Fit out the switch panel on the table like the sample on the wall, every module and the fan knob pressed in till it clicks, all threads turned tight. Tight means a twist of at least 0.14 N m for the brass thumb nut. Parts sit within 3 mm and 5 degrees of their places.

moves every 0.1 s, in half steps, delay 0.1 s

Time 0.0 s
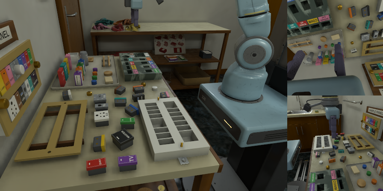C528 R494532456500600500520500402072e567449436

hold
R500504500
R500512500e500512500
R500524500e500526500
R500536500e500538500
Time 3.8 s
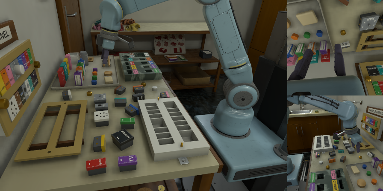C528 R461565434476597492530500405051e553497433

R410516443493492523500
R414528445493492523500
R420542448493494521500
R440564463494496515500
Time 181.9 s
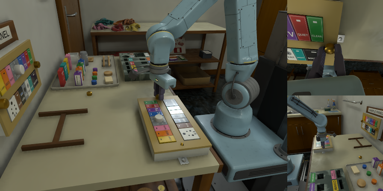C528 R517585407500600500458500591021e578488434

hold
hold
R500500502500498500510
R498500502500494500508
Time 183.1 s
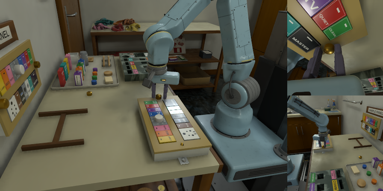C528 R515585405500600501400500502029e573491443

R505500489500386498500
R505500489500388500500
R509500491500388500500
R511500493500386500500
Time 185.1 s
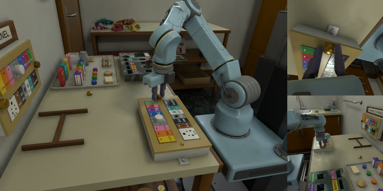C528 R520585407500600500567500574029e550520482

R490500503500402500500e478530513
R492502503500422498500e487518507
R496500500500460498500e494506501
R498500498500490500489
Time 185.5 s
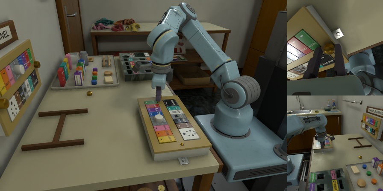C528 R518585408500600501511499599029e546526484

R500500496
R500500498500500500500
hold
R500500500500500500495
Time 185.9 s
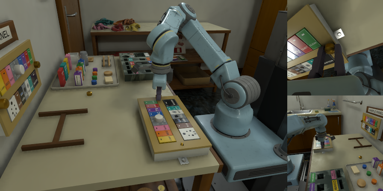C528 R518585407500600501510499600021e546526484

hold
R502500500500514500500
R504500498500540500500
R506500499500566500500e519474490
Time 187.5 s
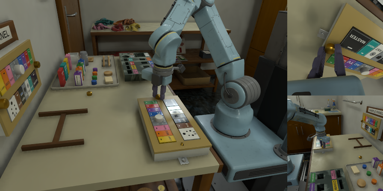C528 R520585403500600501573501431021e558507470

R492500497500612500500
R490500499502614500500e526466453
R490500501502614500500e526468451
R492500503502614500500e528470449
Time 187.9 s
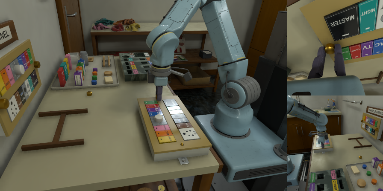C528 R518586402500600500497500400021e563500461

R491500505502612500500
R493500507500614500500
R495500507500610500500e523478456
R497500508502600500500e516484466
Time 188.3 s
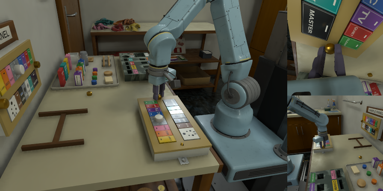C528 R516586403500600500418500443021e570493448

R497500508502592500500
R499500508500594500500
R501500510500604500500
R503500510500610500500
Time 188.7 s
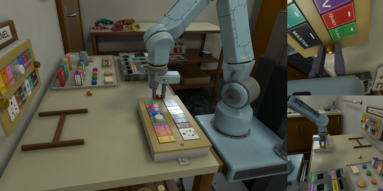C528 R515586405500600501400500503021e573491442

R505500509500614500500
R507500509500614500500
R507500507502612500500
R505500505502584500500
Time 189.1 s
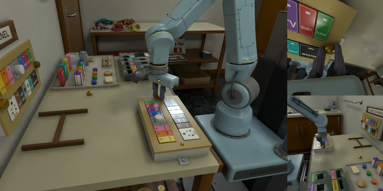C528 R516586407500600500444500583021e578488434

R502500502500538502500
hold
R500500500
R500500500500500500510
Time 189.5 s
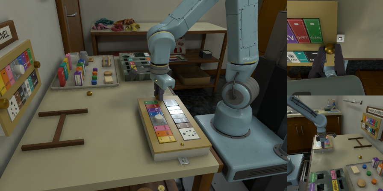C528 R517586407500600500459500591021e579488433

R500500502500500500508
hold
R496500502502482500500
R494500499500454500500e493502505
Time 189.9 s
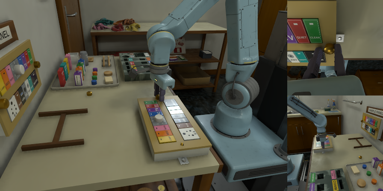C528 R517586407500600501455499589029e578488434

R492500497500426498500
R493500493500404498500
R493500491500392500500
R495500489500390500500e482510530
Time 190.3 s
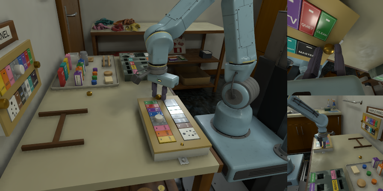C528 R515586406500600501414500552029e576489437

R497500488500390500500e480512532
R499500488500388498500e475514539
R503500488500388498500e475516543
R503500488500390500500
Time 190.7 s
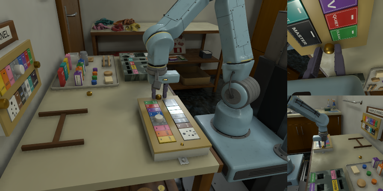C528 R515586404500600501408501461029e570492446

R507500489500390500500
R509500491500388498500
R511502493500390498500
R512502497500390500500
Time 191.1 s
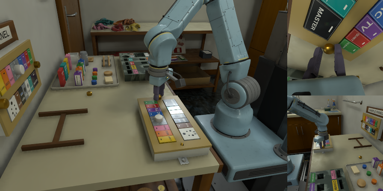C528 R516585402500600501456501410029e566496454

R512500499500388500500e474532551
R512500499500390498500e472534549
R512500503500388498500e474534545
R511500505500390500500e479532542
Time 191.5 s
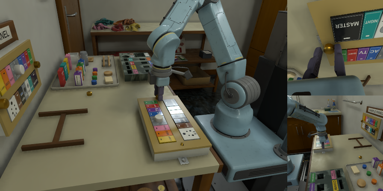C528 R519586402500600501547501411029e559504467

R509500509498390500500e479534542
R507502509500392498500e479534538
R505502511500394500500e482532532
R503500510500396500500e484530530
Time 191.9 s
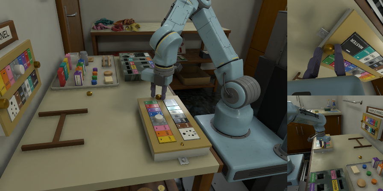C528 R521586404500600501596501472029e555512475

R503500512500400500500e485528528
R499500510500402498500e481534528
R497500510500402498500e479538528
R495500509500404500500e481532522
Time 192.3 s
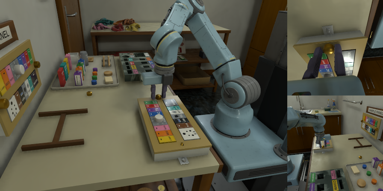C528 R521586406500600501593500536029e552517479

R493500509500406500500e488522519
R493500505500430500500
R496500500500468498486
R498500496
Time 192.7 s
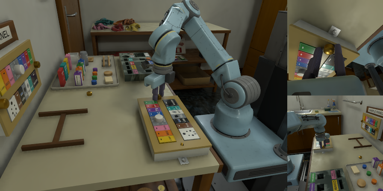C528 R520585407499600501559500581029e549522483

hold
hold
R500500500
R500500500500502500491
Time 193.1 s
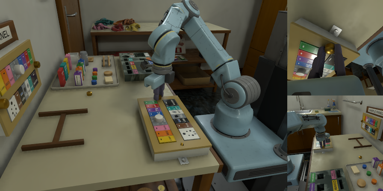C528 R519585407500600501558499581021e548522482

hold
R502500500500520500500
R502500498500548502500
R504500497500574502500e507488493
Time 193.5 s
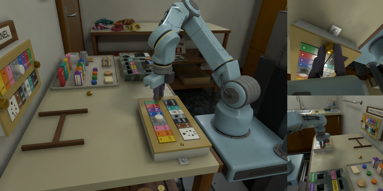C528 R520585407500600501571500571021e549520482

R505500495500590502500
R503500492500596502500
R501500492500602500500e514478482
R501500492500600500500e512480481
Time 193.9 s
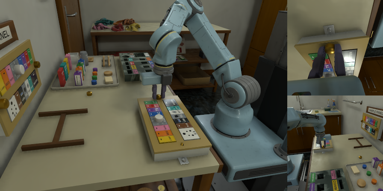C528 R520586405500600500600500509021e551516479

R499500492500602502500e513476477
R497500492502604500500e515470474
R495500493502604500500e518470470
R495500495502604500500
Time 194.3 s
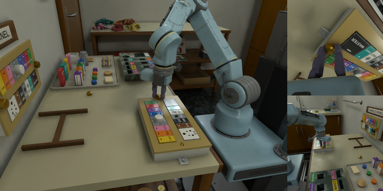C528 R520586403500600500584500445021e554512475

R493500495502606502500e520468468
R492500497502606500500
R490500499502610500500
R490500501502614500500e527466457
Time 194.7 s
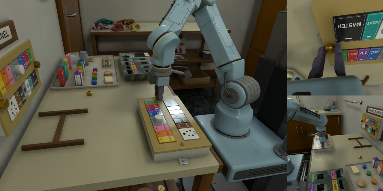C528 R518586402500600500509500400021e559504466

R492500503502614500500e527468459
R491500505502614500500e528468455
R493500507502612500500e528468451
R493500509502614500500e530470449
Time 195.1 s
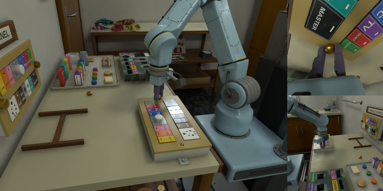C528 R516586403500600500439500421021e564499459

R495500509502604500500
R497500508502588500500
R499500508502576500500
R499500506500568500500
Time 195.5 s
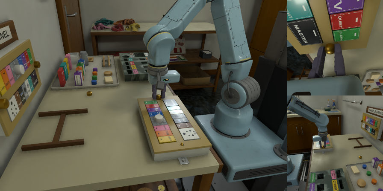C528 R515586404500600501402500480021e569494450

R502500504500546500500
R500500502500520500500
hold
hold
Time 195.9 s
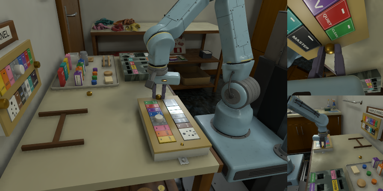C528 R515586405500600501400500507021e572492445

R500500502500524500500
R502500504500542500500
R502500502500532500500
R500500500
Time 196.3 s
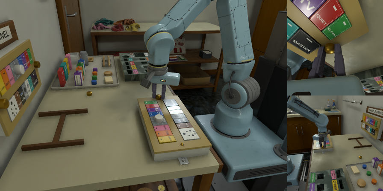C528 R515586406501600501403500526020e573491443

hold
hold
R500500500500524502500
R500500502500542502500
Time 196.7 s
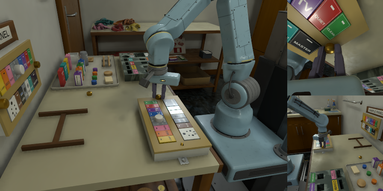C528 R516586406500600500405500532021e574491442

R500500502500532500500
R500500502500514500500
hold
hold
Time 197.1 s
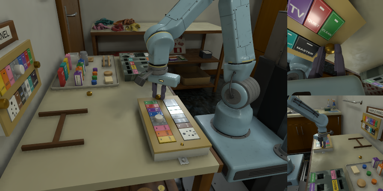C528 R516586406500600500411500545021e574490441

R498500502500502500510
hold
R496498502
R498496502
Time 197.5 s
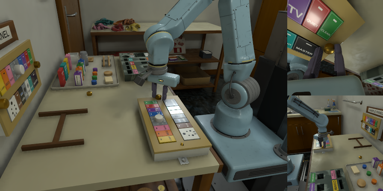C528 R515586406500600500411500546031e574490441

R500496502
R500498500
hold
hold
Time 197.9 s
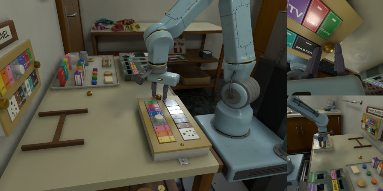C528 R515585406500600500411500546031e575490441

R500486500
R498472500500498500500
R483472504500490500500
R463480510500480500497
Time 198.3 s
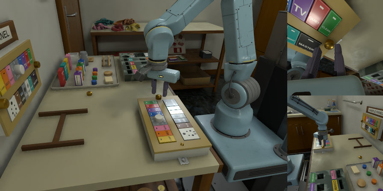C528 R514581407500600500410500543031e576490441

R442488515500462500500
R425494517500448500500
R417500520500440500500
R413500520500438500500
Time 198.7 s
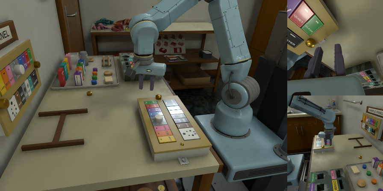C528 R501579409500600500401500515028e567494448

R411500521500438500500
R411502521502436500500
R411502521502436502500
R409502521500436500500
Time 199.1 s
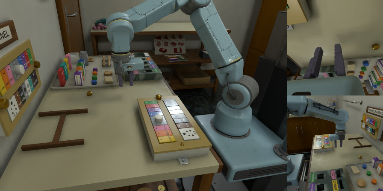C528 R479579414500600501408500462028e546508457

R411504521500436500500
R413506520500434502500
R415506520500434502500
R417510520500434500500
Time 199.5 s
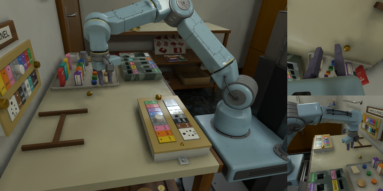C528 R460580419500600500436500423028e532520457

R430518516500440500500
R446524512500452502500
R465530508500470502500
R483536504500486500500
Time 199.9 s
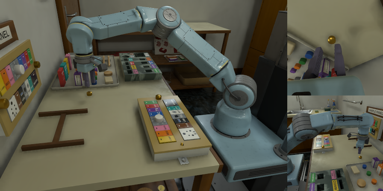C528 R449584421500600500465500406028e524528455

R494526501
hold
hold
hold
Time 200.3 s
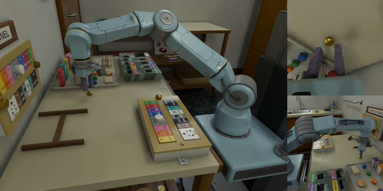C528 R447588421500600500468500405028e521531455

R500512502
R502524502500500502500
R502530500
R500524500
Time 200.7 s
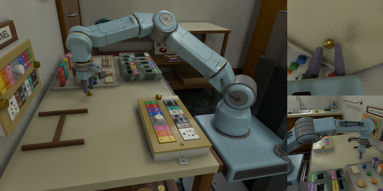C528 R447591422499600500469500405028e521532456

R500516502
R502506504
R502502504
hold
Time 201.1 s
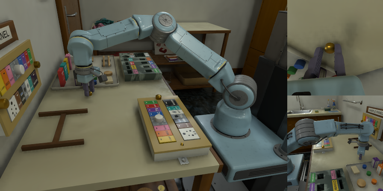C528 R447594422499600500468500405028e521533458

R500500500500502500490
hold
hold
hold
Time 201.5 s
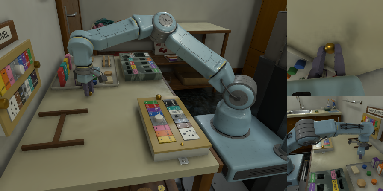C528 R447594422499600500468500405021e521533458

hold
R500500500500498500495
hold
hold
R500486500
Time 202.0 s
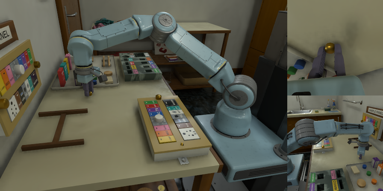C528 R447594422499600500468500405021e521533458

R502470498
R509454491500496500500
R518450482500488500500
R534462468502474500500
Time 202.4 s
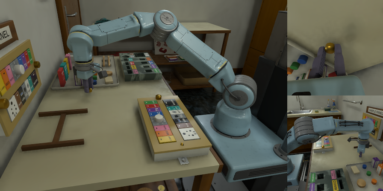C528 R449587421499600500470500404021e523529456

R548474455502460500500
R559484445500450498500
R568488436498446498500
R571492432500446500500
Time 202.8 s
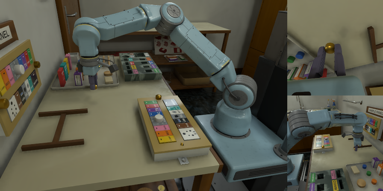C528 R458582413499600501496501400021e527524456

R573496432500448500500
R573496430500450500500
R575496430500452498500
R573496430500454498500
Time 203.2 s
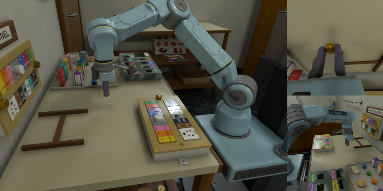C528 R474581398499600501535501406021e532518455

R575498428500456500500
R575500428498458500500
R575500430498460500500
R573500430500464500500
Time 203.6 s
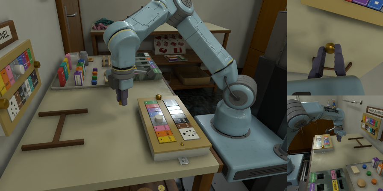C528 R490581383499600501564501423021e534515451

R575498428500466500500
R573500430500470498500
R575500430500472498500
R575502426500478500500
